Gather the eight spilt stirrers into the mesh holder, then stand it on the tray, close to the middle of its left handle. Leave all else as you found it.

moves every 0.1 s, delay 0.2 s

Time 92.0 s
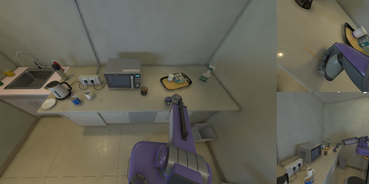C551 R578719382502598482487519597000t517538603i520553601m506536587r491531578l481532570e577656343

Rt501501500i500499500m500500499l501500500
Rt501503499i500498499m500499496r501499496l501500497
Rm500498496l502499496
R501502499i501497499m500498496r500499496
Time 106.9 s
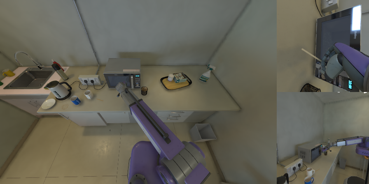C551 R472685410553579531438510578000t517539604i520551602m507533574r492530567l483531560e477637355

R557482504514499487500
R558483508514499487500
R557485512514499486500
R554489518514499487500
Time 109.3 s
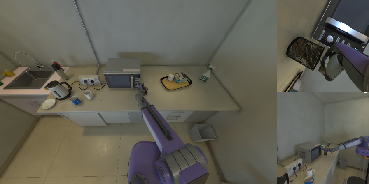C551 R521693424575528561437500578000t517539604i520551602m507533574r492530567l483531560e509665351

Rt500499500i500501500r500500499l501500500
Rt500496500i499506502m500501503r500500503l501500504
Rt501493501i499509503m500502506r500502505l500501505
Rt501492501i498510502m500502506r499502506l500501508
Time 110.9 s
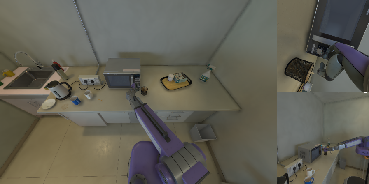C551 R496689416573552545449496586003t518532604i518564605m507536587r491532578l482532569e487653349

R444502484491510517500l500500501
R444504484492510517500
R444506484492510517500
R443507484491510517500
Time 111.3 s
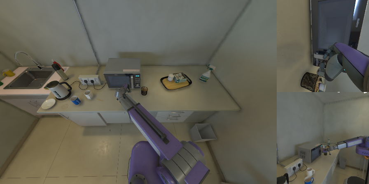C551 R472690409563572528463497593003t518532604i518564605m507536587r491532578l482532570e469646350

R444509485491509517500
R445510485491509517500
R446511485492510517500
R446511485492510517500
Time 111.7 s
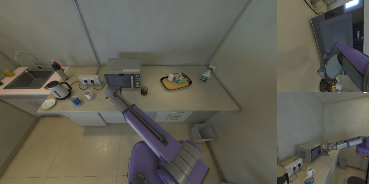C551 R452694403550586513474500597003t518532604i518564605m507536587r491532578l482532570e456644351

R446513485491510517500
R445514485491509518500
R447515485492509517500
R449515485492509517500
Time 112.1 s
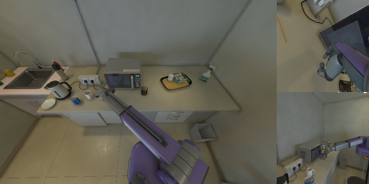C551 R426701395526596495488508599003t518532604i518564605m507536587r491532578l482532570e438644354

R452514486492509516500
R462511489493507513500
R474507492496505509500
R487504496498503505500
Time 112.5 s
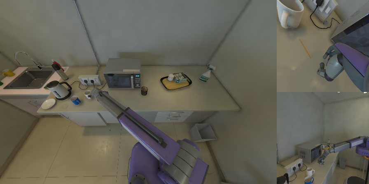C551 R406707389505598483497517598003t518532604i518564605m507536587r491532578l482532570e427647354

R495501498
hold
hold
R499503502
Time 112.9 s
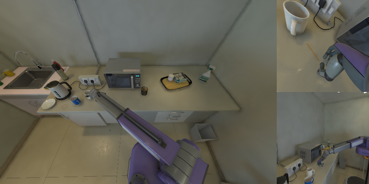C551 R402708388500598481499519598003t518532604i518564605m507536587r491532578l482532570e425648354

R496509504
R492517507
R490521508
R491521507
R495518504
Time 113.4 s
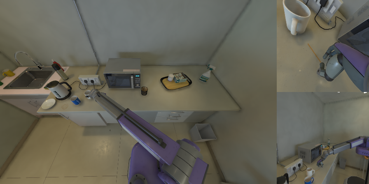C551 R400711390500598481499519598003t518532604i518564605m507536587r491532578l482532570e423651356

R498512502
R500507500
R500506499i499503503
Ri499504504
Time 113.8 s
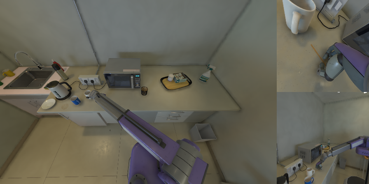C551 R397718393500598481499519598001t518532604i519561602m507536587r491532578l482532570e420658359

Ri499505505
Ri498506506
Ri498507507
Rt500503500i499501504
Rt500505500i500498503
Rt500505500i500498502
Rt500504500i500498502
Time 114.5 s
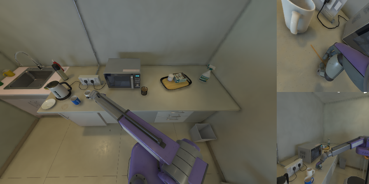C551 R397719393500598482499518598000t518533604i519560602m507536587r491532578l482532570e419658359

Rt500503500i500498502
Ri500498501
Rt501503500i500498501
Rt501504501
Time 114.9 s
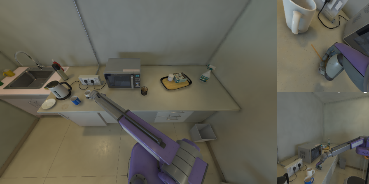C551 R397719393500598481499519598000t517538603i520554601m507536587r491532578l482532570e419658359

hold
Rt501500501
Rt501502499i500498499m500499497r500499497l501500498
Rm500498496r500499496l502499496
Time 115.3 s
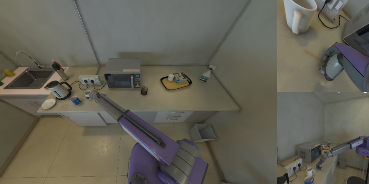C551 R397719392500598481499519598000t517539603i520553602m507536587r491532578l482532570e419658359

R502501500t501503499i500497499m500498496
R502497500m500498496r500499496l501499496
R501492500m500498496r500499496l501499496
R501487500t501504498m500499496r500499496
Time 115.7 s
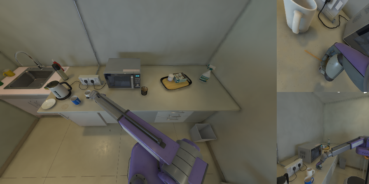C551 R397719392500598481499519598000t517539603i520552601m507534583r492531575l483531567e420658359

R501481499m500499496r500499496l501500497
R501476499m500499496r500499496l501500498
R501479499
R501488500t500505497m500500497r500500496l501500499
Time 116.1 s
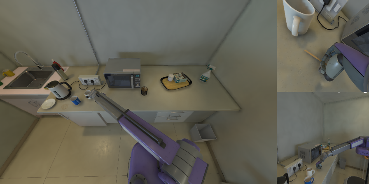C551 R397714392500598481499519598000t517539604i520551601m507533578r492530571l483531562e420652358

hold
hold
R501499499
R502498499
